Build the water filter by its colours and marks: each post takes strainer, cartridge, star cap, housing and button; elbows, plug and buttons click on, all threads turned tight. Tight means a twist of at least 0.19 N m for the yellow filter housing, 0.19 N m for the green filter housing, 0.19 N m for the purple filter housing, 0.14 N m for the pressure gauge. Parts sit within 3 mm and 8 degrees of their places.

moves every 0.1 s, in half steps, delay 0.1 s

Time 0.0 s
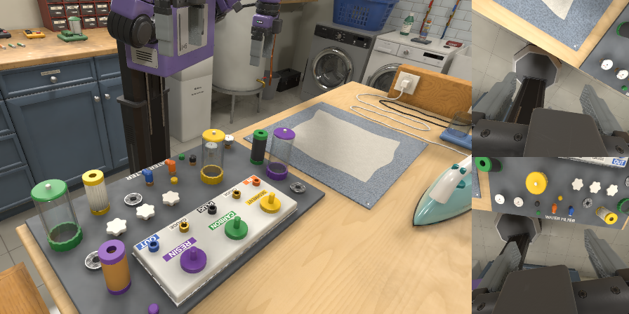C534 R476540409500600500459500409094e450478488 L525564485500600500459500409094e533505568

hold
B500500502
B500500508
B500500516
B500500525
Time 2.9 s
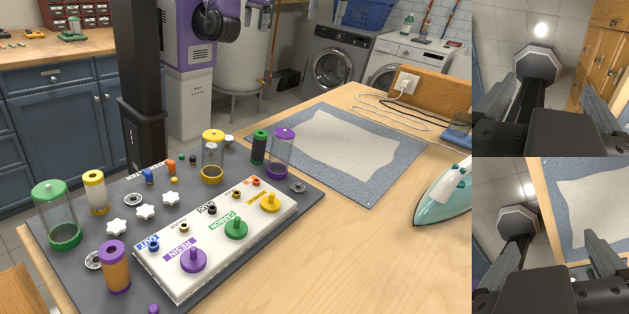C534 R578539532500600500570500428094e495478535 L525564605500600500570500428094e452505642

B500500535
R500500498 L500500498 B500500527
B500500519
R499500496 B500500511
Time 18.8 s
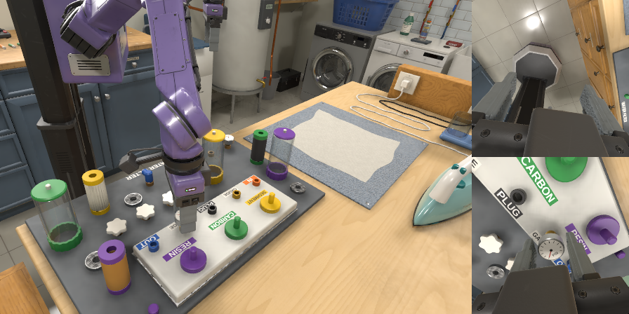C534 R485606355500600500548500412045e460505420 L484564514500600500523500403094e440505585

R500500500500402500500
R500500500500440500500
R500500500498470500483
hold
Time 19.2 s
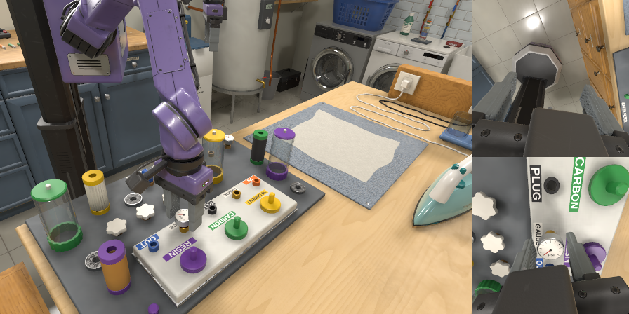C534 R485606354500600500586500449045e456503417 L484564514500600500523500403094e440505585

hold
R500498500500500500500
R500498500500504500500
R500500500500526500492
R500500500500556500500
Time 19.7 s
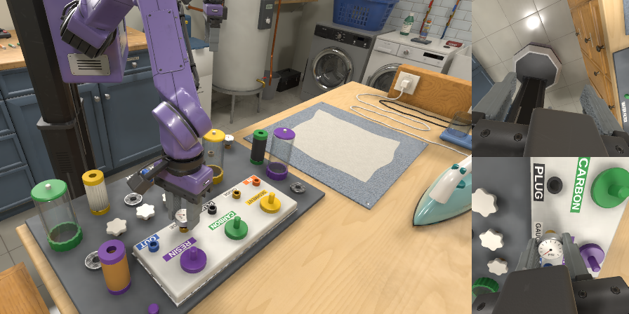C534 R485606354500600500587500451034e456503417 L484564514500600500523500403094e440505585

R500500500500592500500e525514521
R500500502500622500500
R500500502500640500500
R500500502500646500500e532522526
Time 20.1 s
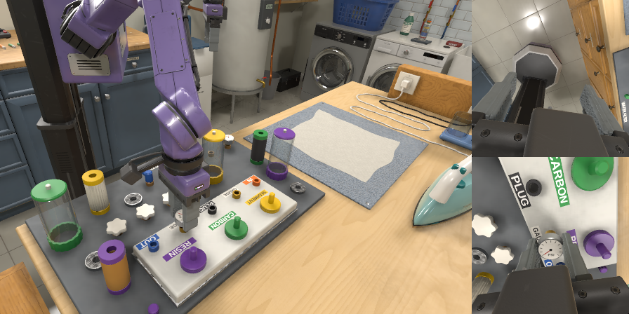C534 R485606354500600500558500418034e459505419 L484564514500600500523500403094e440505585

R500500500500648500500
R500500500500650500500
R500500500500650500500e527522521
R500500500500650500500
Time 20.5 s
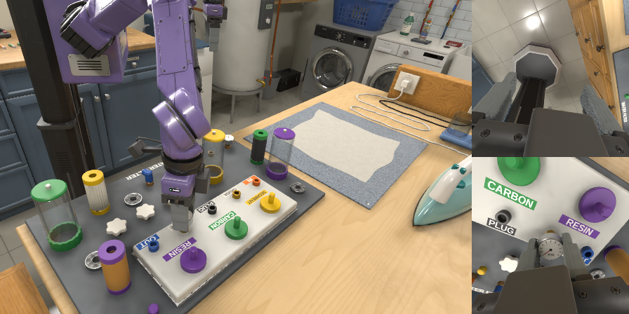C534 R485606354500600500477500403034e464508423 L484564514500600500523500403094e439505585

R500500500500650500500
R500500500498650500500
R500500500500650500500e518520516
R500500500500650500500
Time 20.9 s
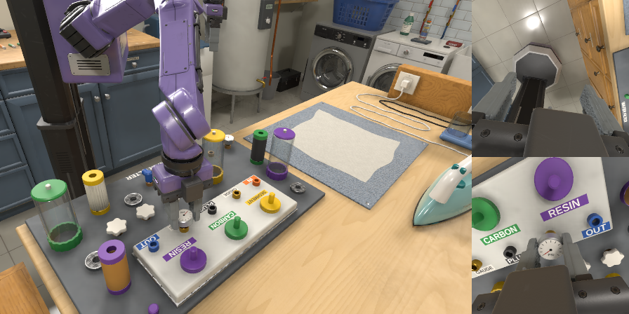C534 R485606354500600500411500454034e468511426 L484564514500600500523500403094e440505585

R500500502500650500500
R500500502500650500500e514516512
R500500500500650500500
R500500500500650500500e513518510
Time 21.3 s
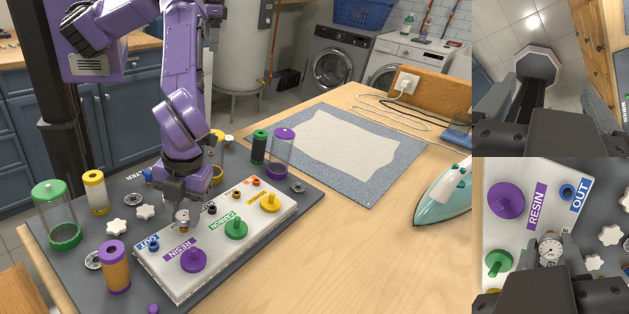C534 R485606354500600500407500537034e470514428 L484564514500600500523500403094e440505585

R500500500500650500500
R500500500500650500500
R500500502500650500500e509514509
R500500502500646500500
